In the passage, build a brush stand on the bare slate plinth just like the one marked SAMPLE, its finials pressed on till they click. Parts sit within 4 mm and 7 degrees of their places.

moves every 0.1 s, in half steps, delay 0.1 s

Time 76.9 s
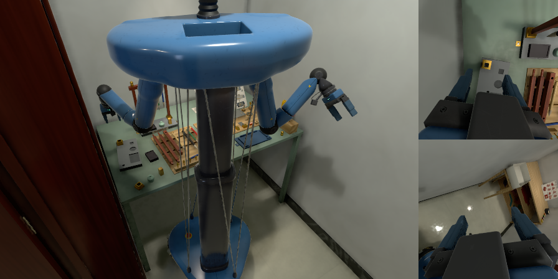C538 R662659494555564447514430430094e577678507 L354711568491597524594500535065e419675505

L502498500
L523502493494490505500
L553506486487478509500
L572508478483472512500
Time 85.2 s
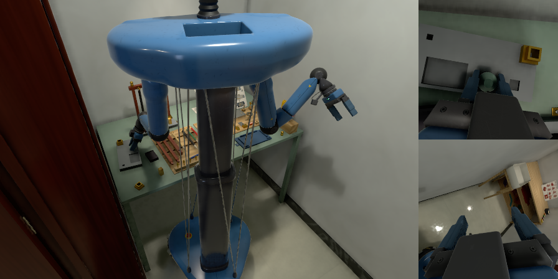C538 R662659494555564447514430430094e577678507 L376754554453587483464499593038e440680496

hold
hold
hold
L500494500
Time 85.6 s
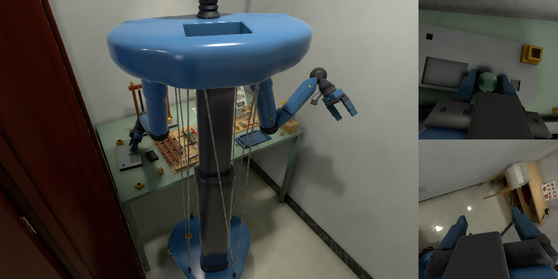C538 R662659494555564447514430430094e577678507 L376754554454587483464500593051e440680496

L504484502
L508472501
L510460503
L520450498
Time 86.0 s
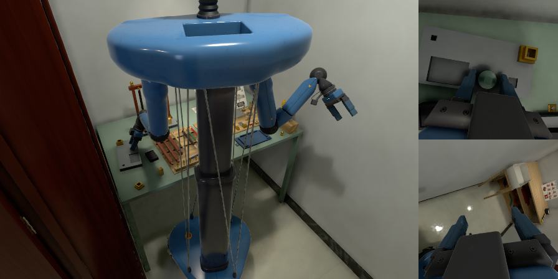C538 R662659494555564447514430430094e577678507 L378748554454587483465500593051e441681495

L538440480497498494500
L556440456497496488500
L568454440497496488500
L575468429499494490500
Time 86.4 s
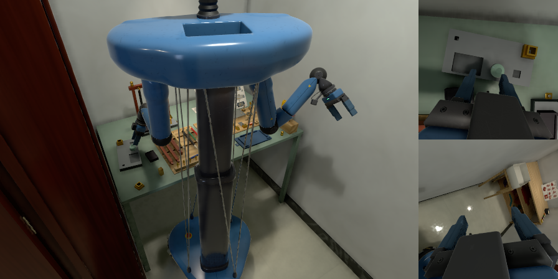C538 R662659494556564447514430430094e577678507 L389736546460589481463503593051e446682485

L574476425499492492500
L574480425502492496500
L575482427504492500500
L575486427508490501500
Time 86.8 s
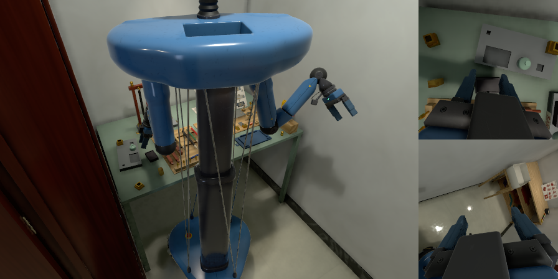C538 R662659494556564447514430430094e577678507 L406731530463591481458503591051e453680466

L577492427512488501500
L576502425512486497500
L574514425511484489500
L571532430508482483500
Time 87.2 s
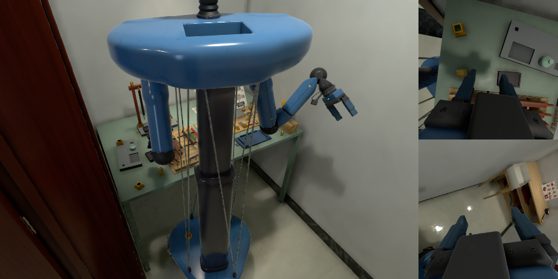C538 R662659494555564447514430430094e577678507 L422731514468593485449496586051e452673444

L562554437504480481500
L545562451502482484500
L521546474
L505526491
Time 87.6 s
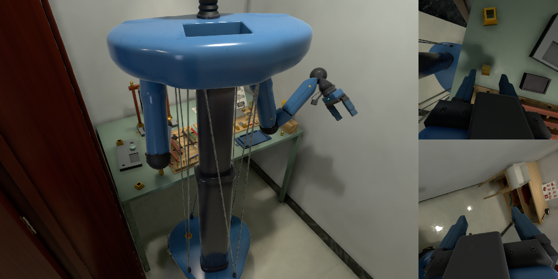C538 R662659494555564447514430430094e577678507 L432742504479596485440500580051e451669436

hold
L500502500
hold
hold
L498516498500498498500
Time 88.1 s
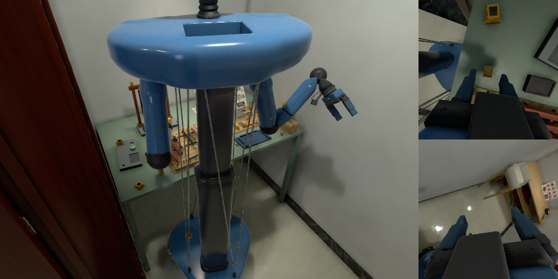C538 R662659494555564447514430430094e577678507 L432744504479597485440500580051e451668435

L496534496500494498500
L496540496
L496540496
L496534496
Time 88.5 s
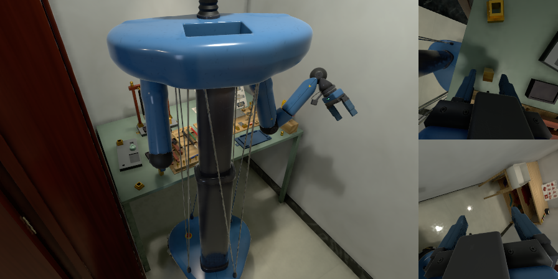C538 R662659494555564447514430430094e577678507 L431750503481597484437500578051e453669437

L498526498
L500514498
hold
L500500500
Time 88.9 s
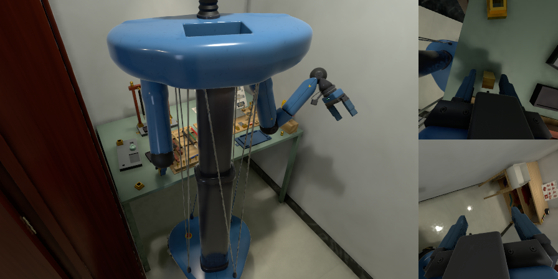C538 R662659494555564447514430430094e577678507 L431756503480597484437500578051e454670438

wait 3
L500500500500498500460
L500500500500498500460
L500500500500500500460
hold
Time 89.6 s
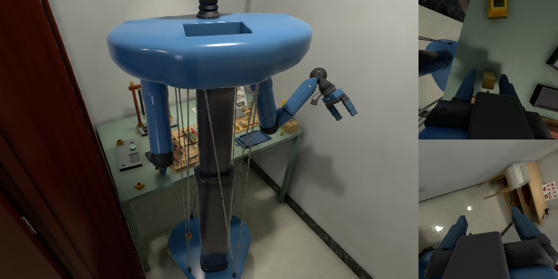C538 R662659494555564447514430430094e577678507 L431756503481597484437500578051e454670439

hold
hold
hold
L500498500500500500462
hold
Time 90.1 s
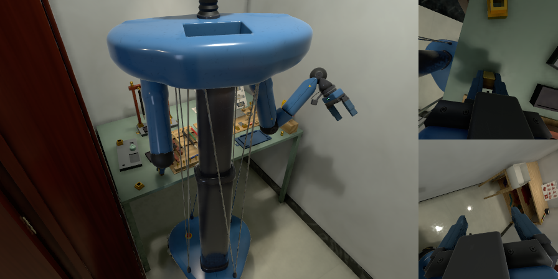C538 R662659494555564447514430430094e577678507 L431756503481597484437500578022e454670439

L500500500
L500496500
L500488500
L500476500
L500462500
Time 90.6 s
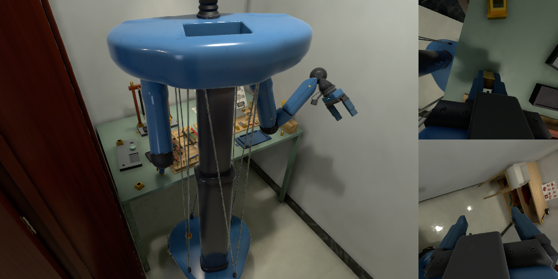C538 R662659494555564447514430430094e577678507 L431754503481597484437500578021e454670438

L486456518501502506500
L463458548504506514500
L445462570506508517500
L440466577506508519500
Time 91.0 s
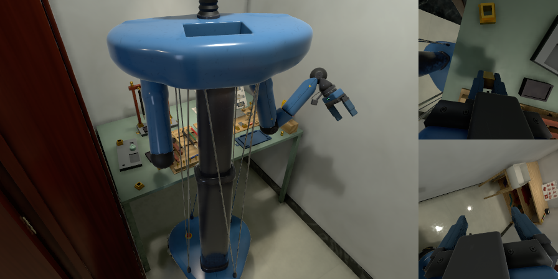C538 R662659493555564447514430430094e577678507 L427746508476596486439496579021e454671440

L440468577506506519500
L440466575506504519500
L439464571504504516500
L439466569502502514500
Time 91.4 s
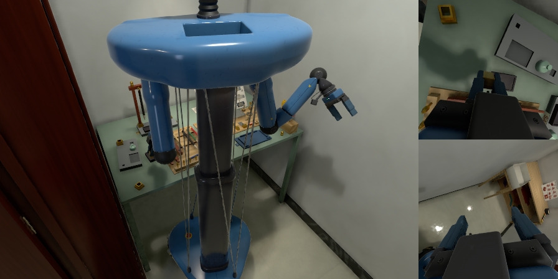C538 R662659494555564447514430430094e577678507 L412738527461592492444483581021e454677456

L437468569501500510500
L435470569
L435478569498502498500
L437488567497504490500
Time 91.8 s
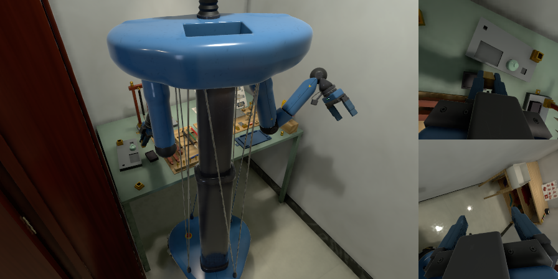C538 R662659494555564447514430430094e577678507 L400732540456589493446480582021e452681469

L437496567496506482500
L439506565493512477500
L439514565493518477500
L439522565494522481500
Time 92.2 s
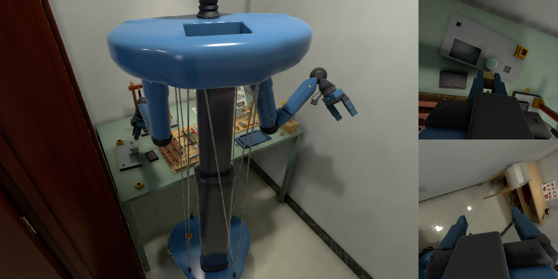C538 R662659494555564447514430430094e577678507 L384732557469595491450492586021e440681495

L444536558495522487500
L453556545495518492500
L469560528498512498500
L489550511500506502500
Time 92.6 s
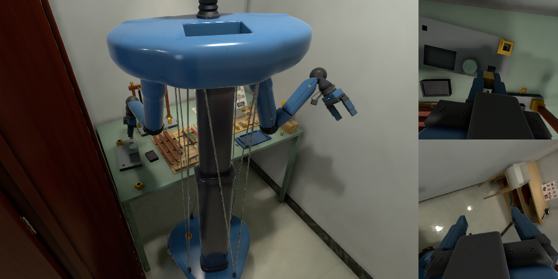C538 R662659494555564447514430430094e577678507 L372742568477597490463501593021e430676508

L500532500
R502500498 L504514498
L502502498500500500500
hold
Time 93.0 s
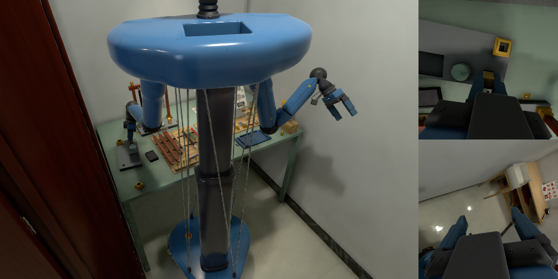C538 R662659494555564447514430430094e577678507 L372747569475597491464500593021e429676509

hold
L500506500
L502512502
L502512502
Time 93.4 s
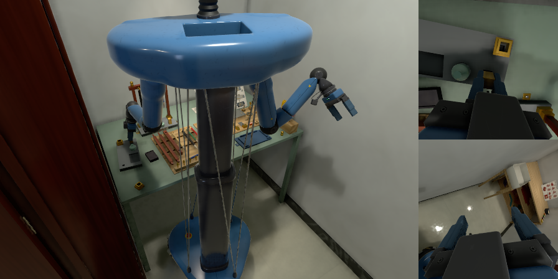C538 R662659494555564447514430430094e577678507 L372748569476597490464500593021e429676509

L500508500
L500508498
L500508500
L500504500
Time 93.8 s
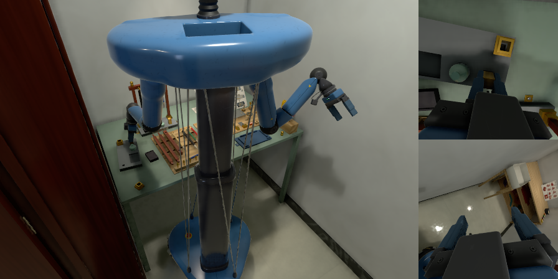C538 R662659494555564447514430430094e577678507 L372751569476597490464500593021e429676510

hold
hold
L500500500500500500525
hold
hold
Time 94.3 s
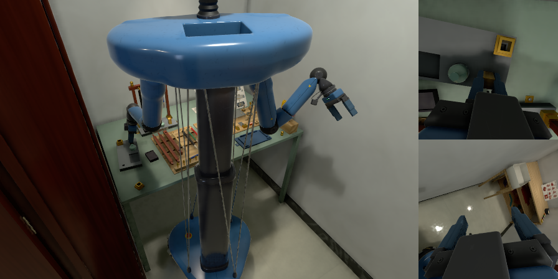C538 R662659494555564447514430430094e577678507 L372751569476597491464500593027e429676510

hold
hold
hold
L502494500
L504482500
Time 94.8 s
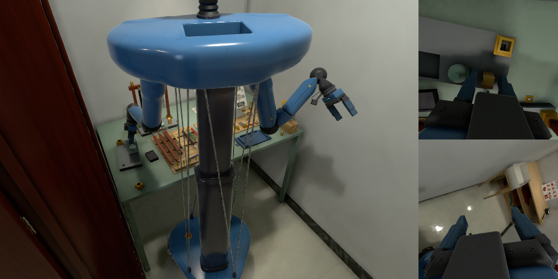C538 R662659494555564447514430430094e577678507 L372751569476597491464500593046e429676510

L504468500
L504458502
L506446497500494500500
L509434487498480500500
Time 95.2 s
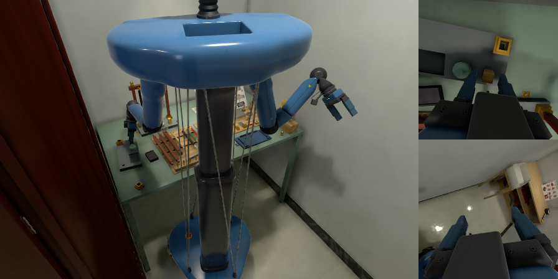C538 R662659494555564447514430430094e577678507 L373745569476597491464500593046e430677508

L508442477496470500500
L503462472498464500500
L497482468498462498500
L492494467500462498500
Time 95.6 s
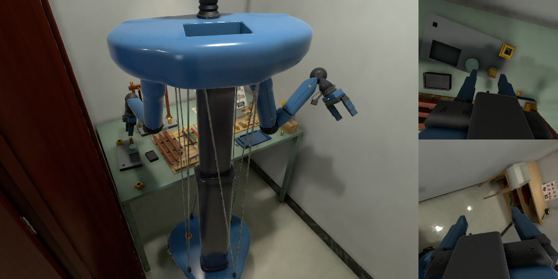C538 R662659494555564447514430430094e577678507 L374733564478596484443501582046e431677507

L490502463502462498500
L491510459502464500500
L493514454502464500500
L495516450502462500500
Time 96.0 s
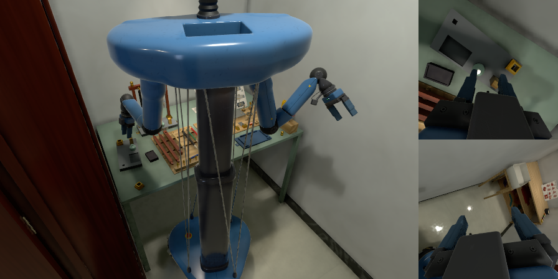C538 R662659494555564447514430430094e577678507 L372734556485597480422501563046e430678504

L496516446502462500500
L500516444500464500500
L501514439498464500500
L505514433496464500500
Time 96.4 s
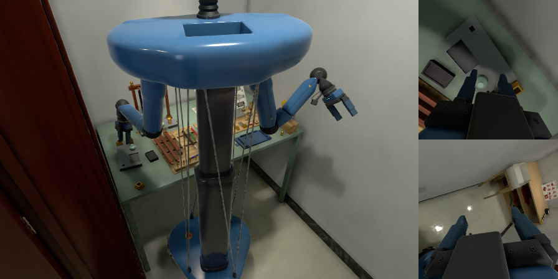C538 R662659494555564447514430430094e577678507 L371737543491597477408500538046e432679498

L506510447496472502500
L503504475498486502500
L501500494
hold
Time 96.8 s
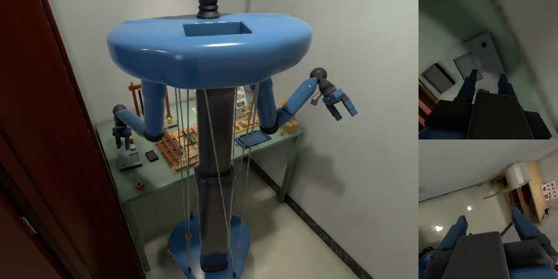C538 R662659493555564447514430430094e577678507 L372739535494597475402500522046e434680495

hold
hold
B500500501
B501495509
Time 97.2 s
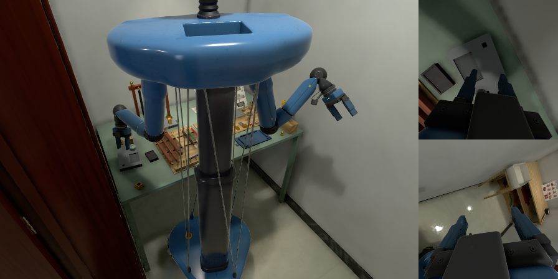C538 R662659494555564447514430430094e577678507 L372739535494597475402500522046e434680495

B504486525
B507477541
B509470553
B510466561
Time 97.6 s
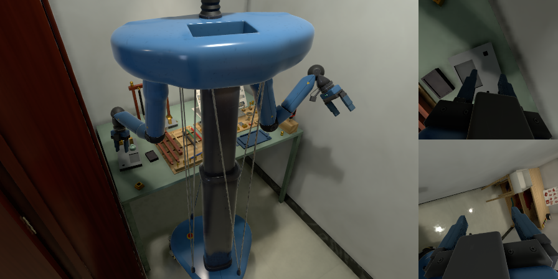C538 R665658511560564453520430431094e581678520 L373739525497597474401500513046e440680491

B511464565
B511466563
B509470556
B507476544
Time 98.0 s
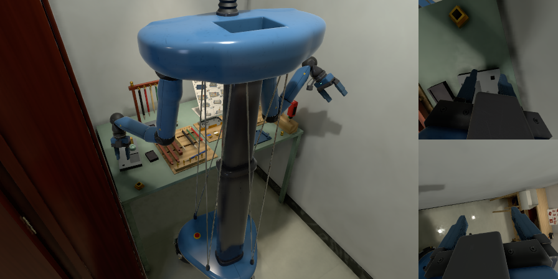C538 R670659546567564463532430436094e584678536 L380739509501597474400500496046e449680487

B505484529
B502494513
hold
hold
